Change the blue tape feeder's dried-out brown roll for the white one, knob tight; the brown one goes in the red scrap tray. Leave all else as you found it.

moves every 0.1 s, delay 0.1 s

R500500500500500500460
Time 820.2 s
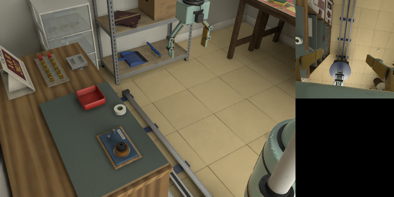C542 R546673528500600500587500549176e579492468

R497501496500501500460
R493503489500503500460
R486505479500507500460
R480508469500510500460
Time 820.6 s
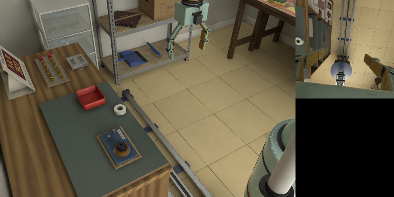C542 R544673525500600500589500546156e578492467

R476510462500512500460
R473510458500513500460
R472510457499513501460
R472511456499513501460
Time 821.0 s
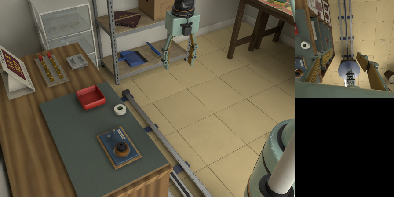C542 R533678509501600501596499528099e570491461

R472511456499513501461
R472511456499513501500
R472511456498513501500
R472512456498514501500
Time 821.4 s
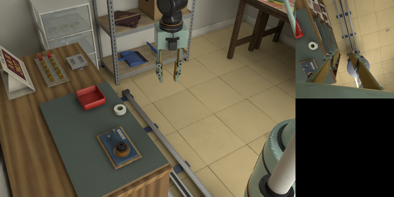C542 R520683490501600502600499508052e558492452

R471511456498514502500
R472511456498513502500
R472511456498513501500
R471511456498514501500
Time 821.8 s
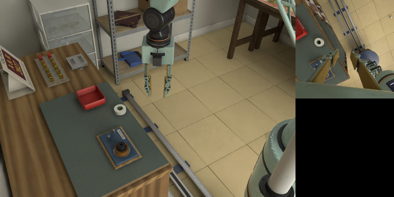C542 R508688471501600502599499487052e546494443

R471511456498514501500
R472511456498513502500
R471511456498513502500
R471511456498514502500
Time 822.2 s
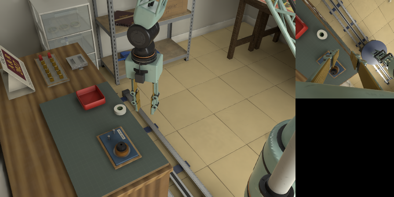C542 R495693452501600501594499467052e534498432

R471511456498514501500
R472511456498513501500
R474511460498512501500
R477510465499511502500
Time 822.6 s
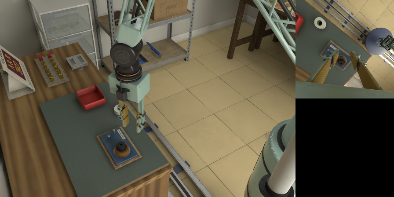C542 R482697433501600501585499448052e523502420

R483509474498508502500
R489509483498506501500
R493509492
R496507495
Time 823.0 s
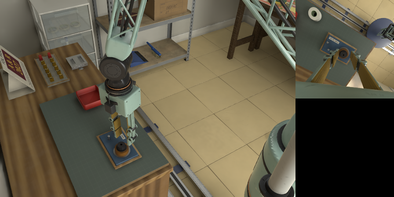C542 R476702423501600501579500438052e516506412

R499504498
R500503500
R500502500
R500502500
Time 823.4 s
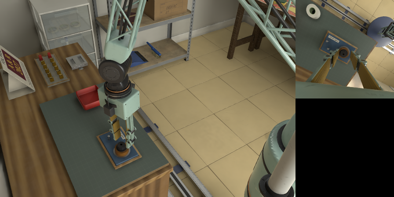C542 R475703422501600500579499438052e514508412

hold
hold
hold
R495505498
R492510496
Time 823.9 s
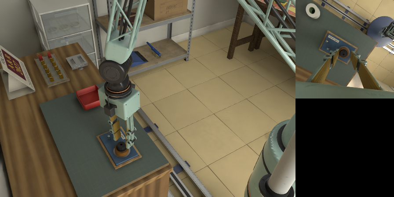C542 R475704422500600500579500438052e514508413

R494513496500499500500
R498512499
R500508500
hold
